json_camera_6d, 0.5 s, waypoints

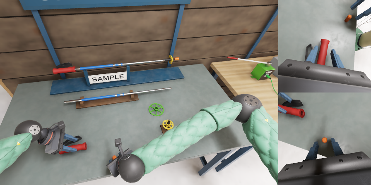R -105 303 709, -39 23 89, 77 -46 45, 42. L -311 249 740, 53 48 70, 20 73 -65, 43. Base. Camera 783, 3 -67 -74
{"right": {"position": [-0.105, 0.303, 0.709], "rotation": [-0.513, -0.858, -0.001, 0.766, -0.458, 0.450], "gripper": 0.042}, "left": {"position": [-0.311, 0.249, 0.740], "rotation": [0.822, -0.489, -0.291, 0.204, 0.731, -0.651], "gripper": 0.043}, "base": [0.000, 0.000, 0.000]}

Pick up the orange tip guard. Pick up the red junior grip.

{"right": {"position": [-0.117, 0.312, 0.740], "rotation": [-0.513, -0.858, -0.002, 0.765, -0.458, 0.452], "gripper": 0.042}, "left": {"position": [-0.305, 0.270, 0.767], "rotation": [0.822, -0.489, -0.290, 0.205, 0.731, -0.650], "gripper": 0.043}, "base": [0.000, 0.000, 0.000]}
